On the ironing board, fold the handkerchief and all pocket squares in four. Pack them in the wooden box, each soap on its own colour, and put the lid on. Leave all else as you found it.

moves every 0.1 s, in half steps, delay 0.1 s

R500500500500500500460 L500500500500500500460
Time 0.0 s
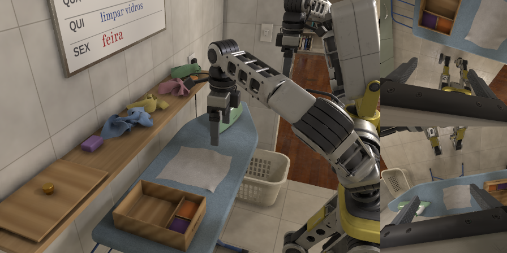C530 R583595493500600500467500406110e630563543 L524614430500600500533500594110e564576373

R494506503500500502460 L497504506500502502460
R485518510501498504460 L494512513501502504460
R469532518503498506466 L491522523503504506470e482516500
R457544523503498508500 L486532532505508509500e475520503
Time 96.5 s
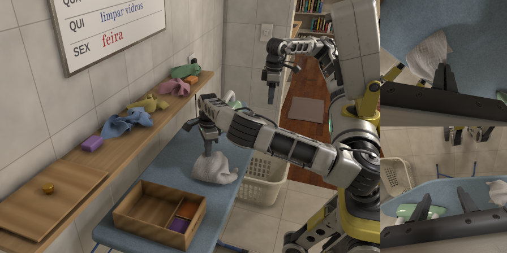C530 R585642539500600500478500402058e645601578 L519675492500600500479500598002e540608424

hold
hold
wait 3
L502490500500496500500
L504480501500494500500
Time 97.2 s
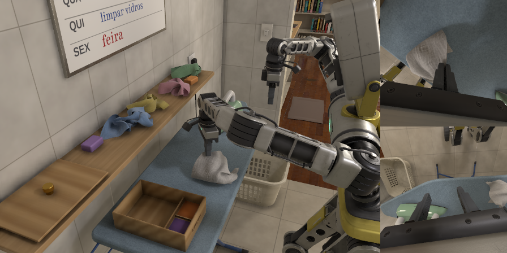C530 R585642539500600500478500402058e645601578 L519675492501600500479500598002e540608424

L506466501500490500500
L510456503500484500500
L512448504500482500500
L514446502500480500500e512466498
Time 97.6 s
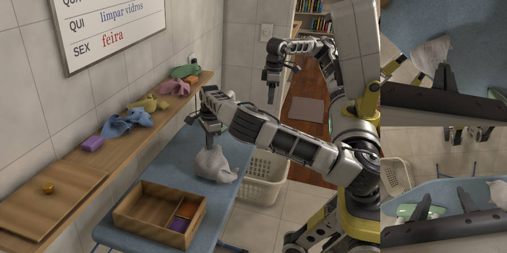C530 R585642539500600500478500402058e645601578 L521667493500600500469500595002e541604424

L516446500500480500500e514462498
L516446500500480500500
L516448500500480500500
L516448500500478500500
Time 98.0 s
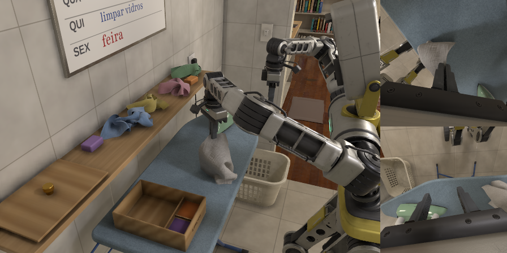C530 R585642539500600500478500402058e645601578 L524655493500600500455500589002e543597423

L518448498500478500500
L520448499500478500500
L521448497500478500500
L521448497500480500500
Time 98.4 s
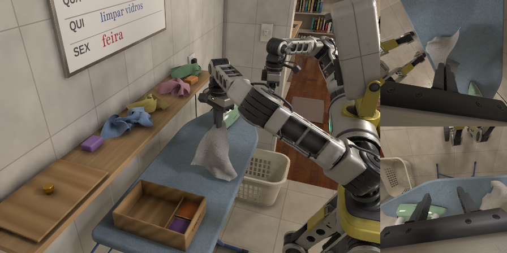C530 R585642539500600500478500402058e645601578 L528643492500600500441500581002e546591423

L521450497500478500500
L523450497500478500500
L525452495500478500500
L527452493500478500500
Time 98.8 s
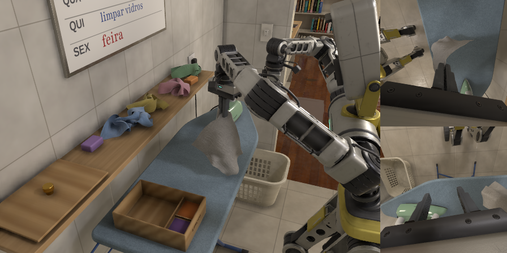C530 R585642539500600500478500402058e645601578 L533632492500600500429500570002e550585422

L529452494500476500500
L529452494500476500500e525470495
L529456492498478498500e527470495
L525460491498480498500e521476495
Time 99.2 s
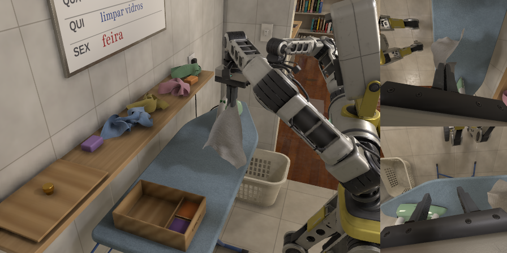C530 R585642539500600500478500402058e645601578 L539622490500600500417499556002e554579420

L521470495500484500500e515484496
L515480496500488500500
L508490499
L502496500
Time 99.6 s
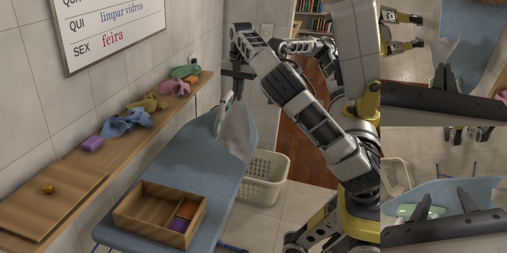C530 R585642539500600500478500402058e645601578 L543616489500600500412500547002e558575419

hold
hold
hold
hold
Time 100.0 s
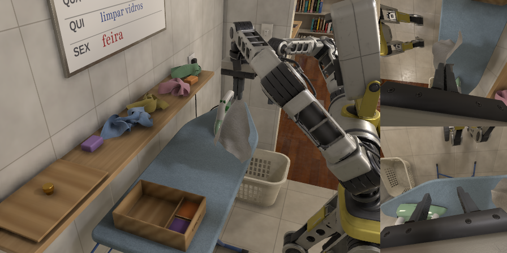C530 R585642539500600500478500402058e645601578 L543616489500600500412500547002e558575420

hold
hold
hold
hold
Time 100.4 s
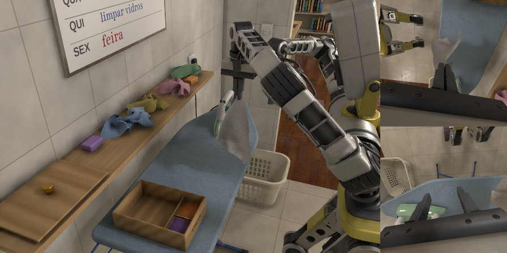C530 R585642539500600500478500402058e645601578 L543616489500600500412500547002e558575420

hold
hold
hold
hold
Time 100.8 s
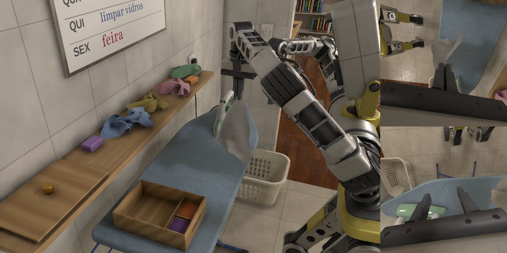C530 R585642539500600500478500402058e645601578 L543616489500600500412500547002e558575420

hold
hold
hold
hold
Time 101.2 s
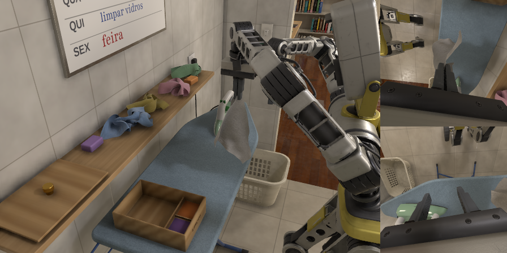C530 R585642539500600500478500402058e645601578 L543616489500600500412500547002e558575420

hold
hold
hold
hold
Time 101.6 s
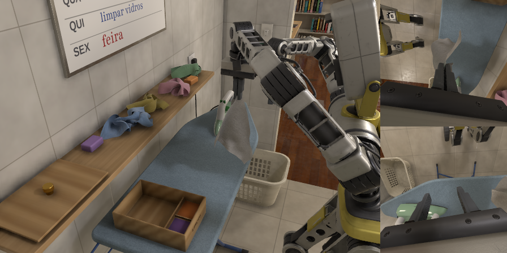C530 R585642539500600500478500402058e645601578 L543616489500600500412500547002e558575420

hold
hold
L502500498500494500500
L507500495500488500500
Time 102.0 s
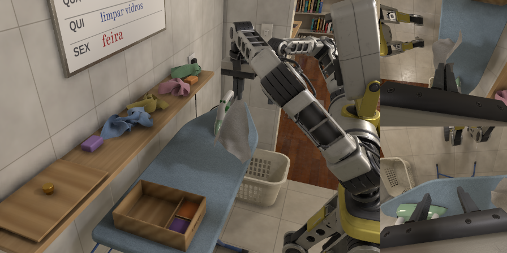C530 R585642539500600500478500402058e645601578 L543616489500600500412500547002e558575420

L511500491500480500500
L515500490500474500500
L517500490500470500500
L518500488500466500500
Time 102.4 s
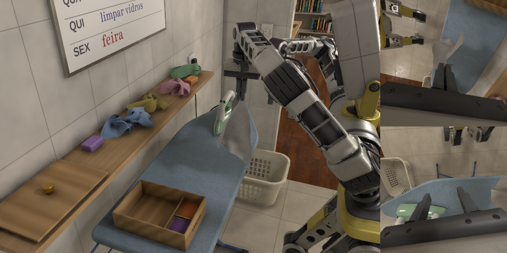C530 R585642539500600500478500402058e645601578 L546616487500600500405500531002e559573417

L516502488500464500500
L516502488500466500500
L515502490500466500500
L517502490500466500500e518482486
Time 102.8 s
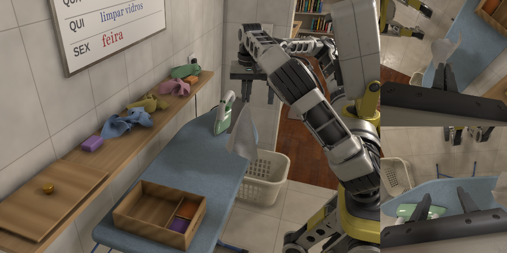C530 R585642539500600500478500402058e645601578 L549616484500600500400500506002e561571414

L515502490500466500500
L513502490500466500500
L513504490500466500500
L513504492500466500500
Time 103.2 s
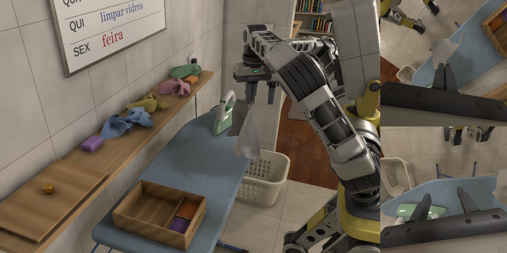C530 R585642539500600500478500402058e645601578 L553617482500600500402500479002e564567411

L511502491500466500500
L511504491500466500500
L511504493500468500500
L509502493500468500500
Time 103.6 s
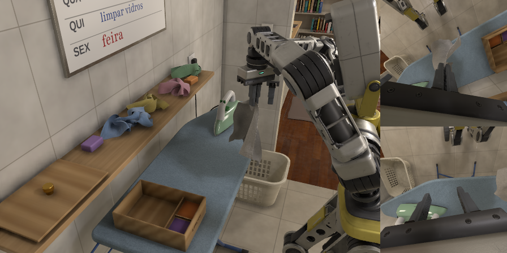C530 R585642539500600500478500402058e645601578 L555618480500600500411500455002e567565409

L507504493500468500500e519488494
L505504495500468500500e521488497
L505504495500468500500
L507506495500468500500e503498494
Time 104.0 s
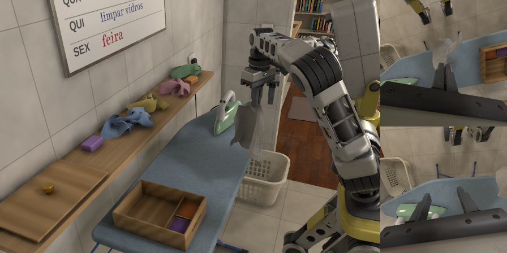C530 R585642539500600500478500402058e645601578 L557618479500600500424500435002e571563408

L507506495500468500500e495504491
L505506495500468500500
L505508495500468500500e497502494
L505508495500468500500e493504493
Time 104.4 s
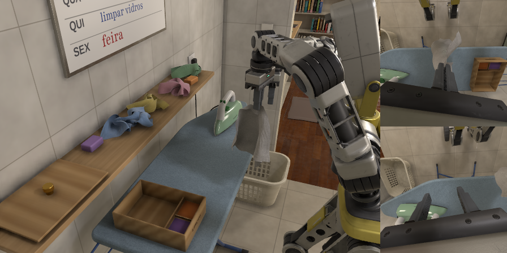C530 R584642539500600500478500402058e645601578 L558620478500600500443500418002e571563407

L505510495500466500500e499500494
L504510497500466500500
L504510497500466500500e503498496
L504512497500466500500e495504495
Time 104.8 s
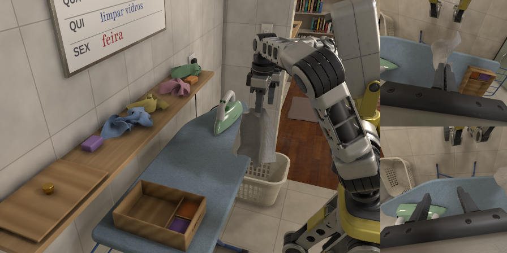C530 R585642539500600500478500402058e645601578 L559622477500600500465500406002e571563406

L503512496500466500500e497502496
L503512496500466500500e497502496
L503512496500466500500e493504495
L503514496500466500500
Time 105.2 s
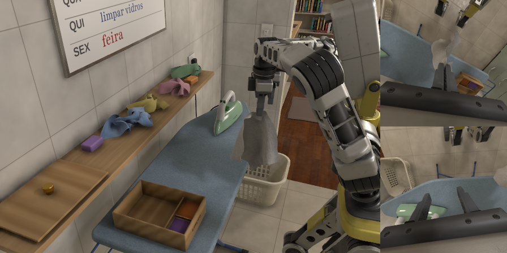C530 R585642539500600500478500402058e645601578 L560625476500600500491500400002e570563405

L503514496500466500500
L502514498500466500500e500500498
L500514498500464500500e490506497
L498516498500464500500
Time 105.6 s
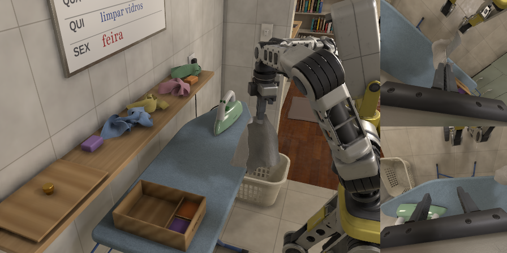C530 R585642539500600500478500402058e645601578 L560628475500600500517500401002e570563404

L498518498500464500500
L500518498500464500500e490504499
L500520498500462500500e488506496
L498524498502462500500e498502502
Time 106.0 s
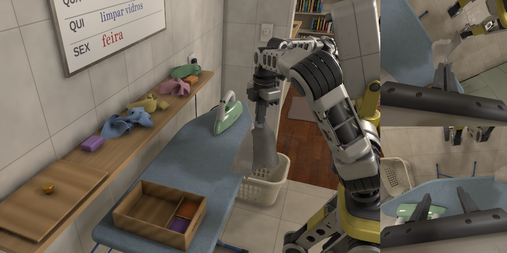C530 R585642540500600500478500402058e645601578 L560632475500600500544500410002e569564404

L498526500500462500500e494506501
L498526498500462500500e490506503
L496530497500464500500
L498532500500466500500
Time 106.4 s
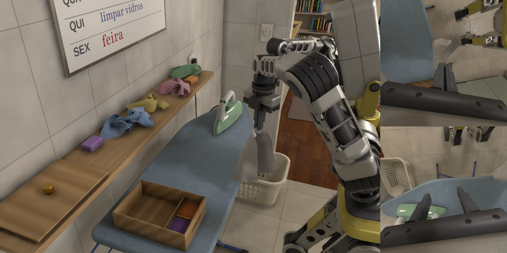C530 R584642540500600500478500402058e645601578 L559637474499600500568501426002e568565405

L498534500500466500500
L496536499500468500500
L496538499500470500500
L498540500500472500500
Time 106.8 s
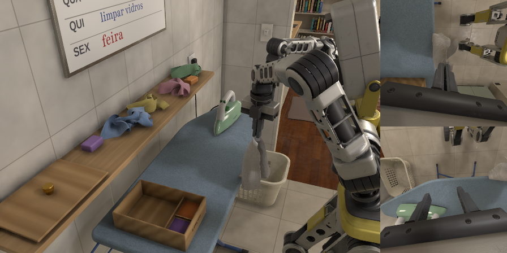C530 R585642539500600500478500402058e645601578 L559645474500600500584500445002e569564407

L498546500500478500500
L496550501500484500500
L492558503
L489568505
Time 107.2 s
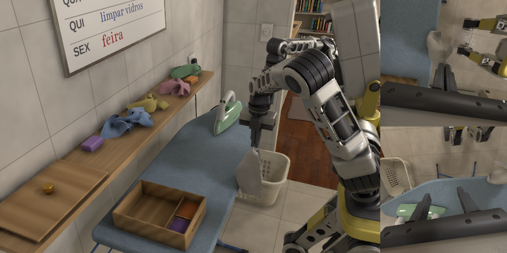C530 R585642539500600500478500402058e645601578 L558656474500600500591500459002e568565412

L487572504
L489568505
L491554505
L494538503502502500500
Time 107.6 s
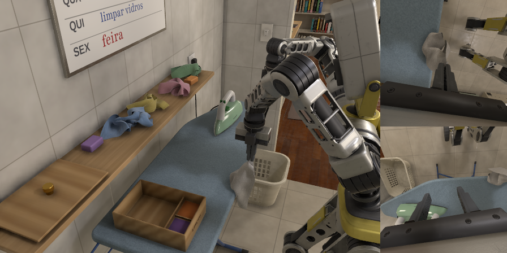C530 R585642539500600500478500402058e645601578 L556671475500600500591500459002e564570419

L496520501
L498506500500500500500
hold
hold
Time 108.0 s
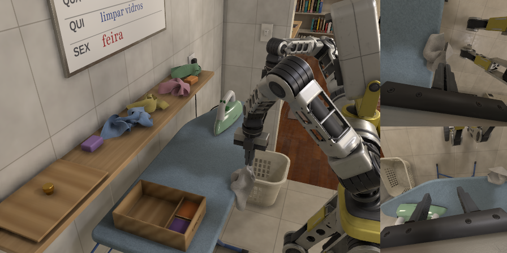C530 R585642539500600500478500402058e645601578 L555675476500600500591500458002e562572422

hold
hold
hold
hold
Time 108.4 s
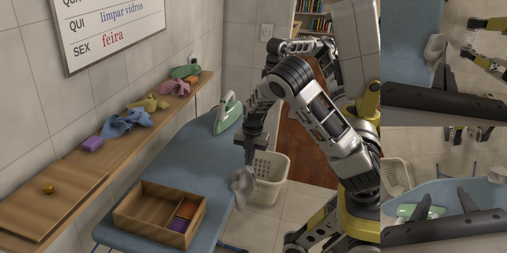C530 R585642539500600500478500402058e645601578 L555675476500600500591500458002e562572422

hold
hold
L498508502
L492520503
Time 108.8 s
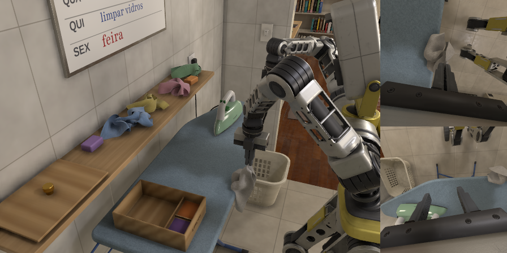C530 R585642539500600500478500402058e645601578 L555675476500600500591500458002e562572422

L485530506502500502500
L479536509501500504500
L474538511501500504500
L470534512503500506500
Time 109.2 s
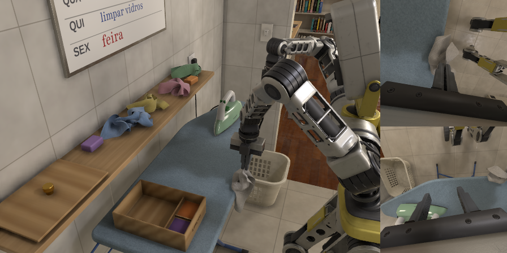C530 R585642539500600500478500402058e645601578 L551681477498600501591502458002e560575426

L466526514503500508500
L461518517505500511500
L455514518506500513500
L453512518506500515500
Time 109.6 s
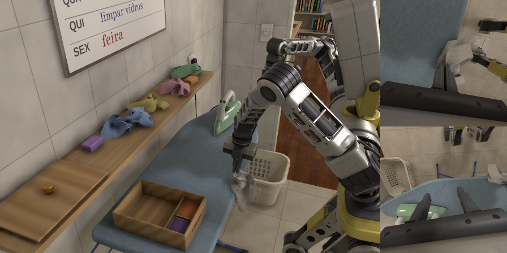C530 R585642539500600500478500402058e645601578 L543687481491600504590509458002e559579430

L451510520506500515500
L447506521506500517500
L447506521506500517500e492516511
L449506521506498515500e484520502
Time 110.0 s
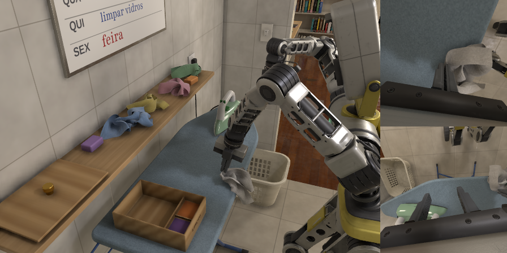C530 R585642539500600500478500402058e645601578 L532689485480598508588522459002e559581435

L451504522508500515500e482522500
L449502520508500517500e484520500
L451502520506500517500e486520502
L451502520506500515500e485522504
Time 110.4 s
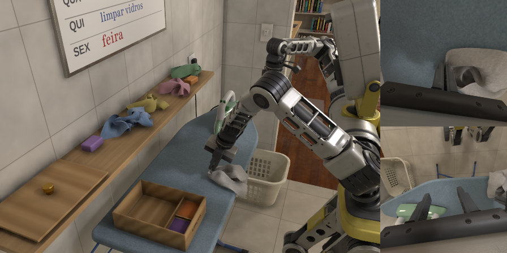C530 R585642539500600500478500402058e645601578 L521690490469594513585534461002e555586435

L451502520506500515500e486522502
L449502520506500515500e487524504
L451502520506500515500e487524504
L451500520506500513500e487526506
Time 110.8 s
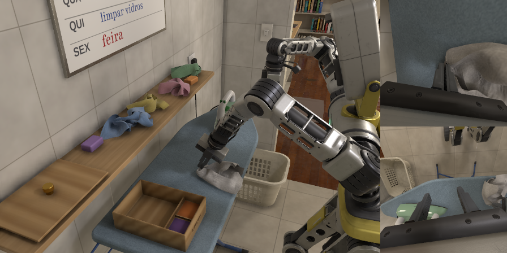C530 R585642539500600500478500402058e645601578 L512690494460590517582543462002e552591436

L451500520504500513500e487526504
L451502520504500513500e487530506
L451502520505500511500e484534502
L453502520505500511500e480538497
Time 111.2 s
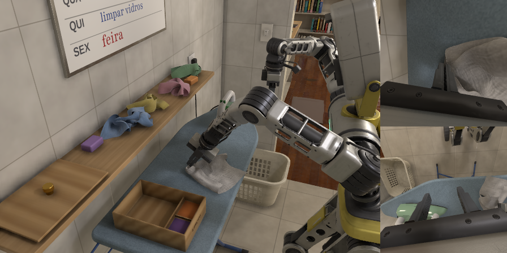C530 R585642539500600500478500402058e645601578 L500691499451585521577553464002e549597437

L453502520503500508500e480542495
L451502520503500508500e482544496
L451502518503500508500e484546496
L453502518503500508500e486548498
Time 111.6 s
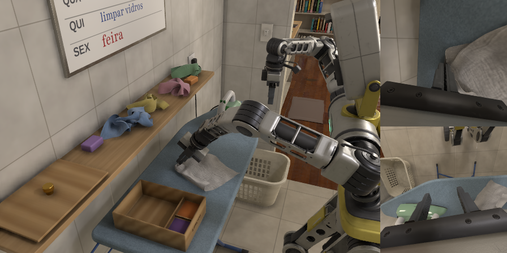C530 R585642539500600500478500402058e645601578 L489691503446581523573559466002e545606436

L455502518503500506500e490548501
L459502517503500506500e493544505
L468502512503500506500e494538503
L479500509
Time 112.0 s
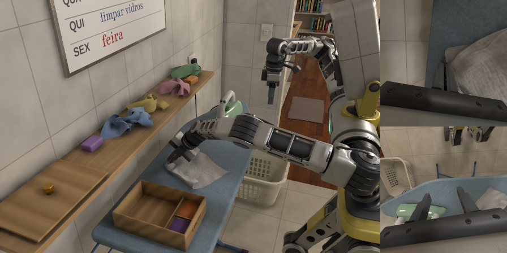C530 R584642539500600500478500402058e645601578 L480692507442578524570563467002e542617436

L487500504
hold
hold
hold
R498500500500506498503 L509494495
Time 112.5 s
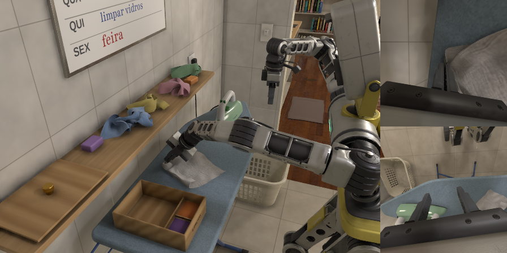C530 R585642539500600500478500402058e645601578 L478692508441577525570564467002e542620437

R496502499499512496500 L518488488500500498500e491484479
R492502497497520494500 L527480481499500496500e487480464
R488502496497526492500 L535476476497500494500e487476462
R488504496495530491500 L540468475497500492500
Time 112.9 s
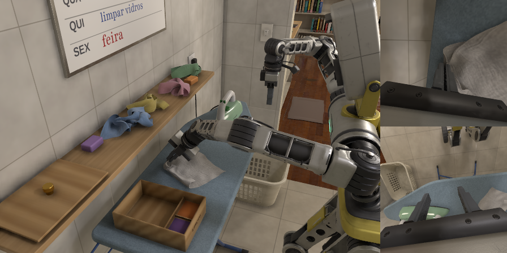C530 R584642539502600498469499405061e643600577 L482690506442578524570563467002e541617432

R486506496495534489500 L542464473497500492500
R486504496495534489500 L542462473497500492500
R485504494495534489500 L542462473497500490500
R485506494493534491500 L540460473495500489500
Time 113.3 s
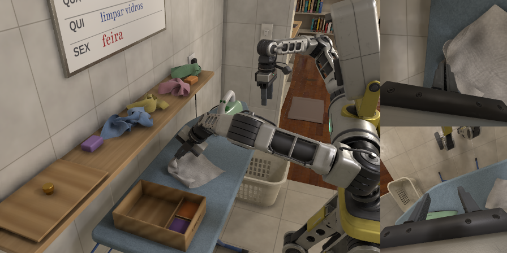C530 R581643538509599494447499415061e639598576 L490682500447582523574558465002e539608424

R483506494493534491500e485492494 L538458475495500489500
R483506494491532491500e487492494 L535456476495500489500
R483506492491532491500 L533454476495500489500
R481508491489532492500 L533450476494500487500
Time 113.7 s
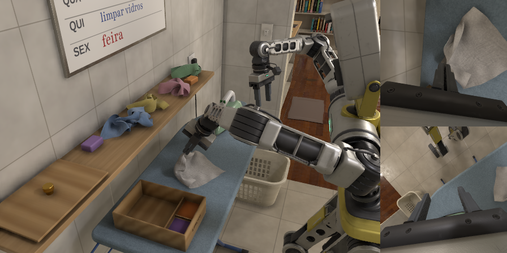C530 R577644537514598485427500431061e635596575 L499673494453586520578551464002e540601417

R479508493487530492500 L533448476494500485500
R479508493487530492500 L533444476494500485500
R479508491487530492500 L533442476494500485500
R477508491487532494500 L531442476492500483500
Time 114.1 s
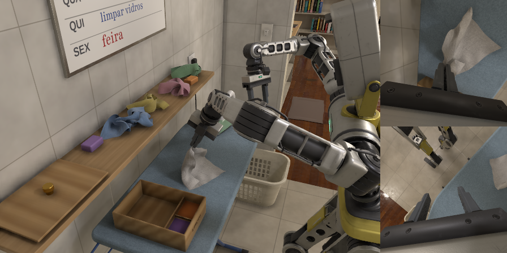C530 R573646535515595473413500450061e632597575 L506661489462591516583541462002e542594411

R475510489485532494500 L529442478492500483500
R475510489485530494500e496504501 L527440481494500485500
R477510489485530494500e498504502 L525440481494500485500
R475508489484530496500 L522442483494500485500
